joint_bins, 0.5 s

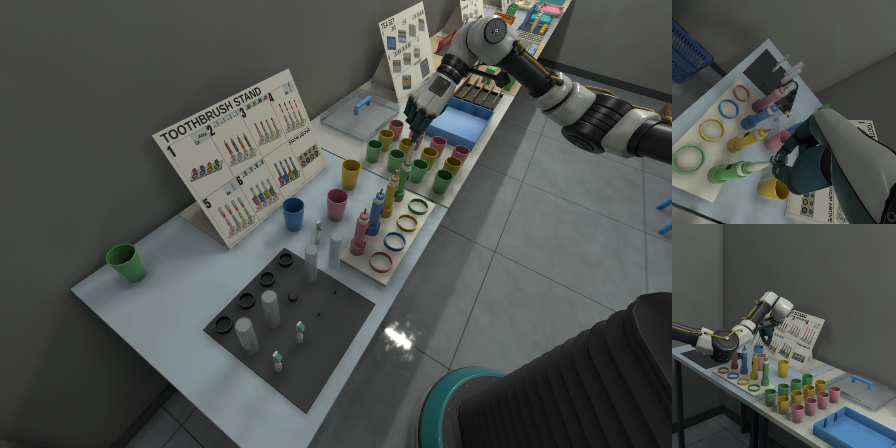R joints 33 66 78 94 -90 -67, 468 -537 222, 20 -6 -98, 51 86 5, 0, tips 14 37 124, 16 56 125, 7 45 63, -10 43 56, -22 42 51. Torso joints 341. Base. Camera 659 130 643, -2 -65 -76, -100 -6 8

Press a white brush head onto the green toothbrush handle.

130 128 129 128 127 129 1 126 122 132 126 133 132 128 128 128 128 128 128 128 128 128 128 128 128 128
